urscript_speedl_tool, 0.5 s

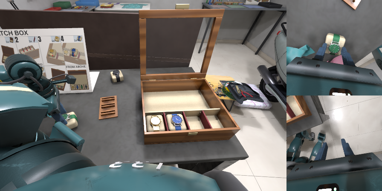R 416 233 91, 1 100 -1, 100 -1 -5, 45. L -304 378 269, 0 100 0, 47 0 -89, 48. Base. Head 32 45. Camera 435, 0 70 71, 100 0 0

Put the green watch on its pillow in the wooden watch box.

speedl(in_tool([0.000, 0.000, 0.000, 0.00, 0.00, 0.00]), a=5) # right
rq_move(151) # right
speedl(in_tool([0.000, 0.000, 0.015, 0.00, 0.00, 0.00]), a=5) # left
rq_move(144) # left
set_base([0.000, 0.000, 0.000])
set_head([0.00, 0.00])
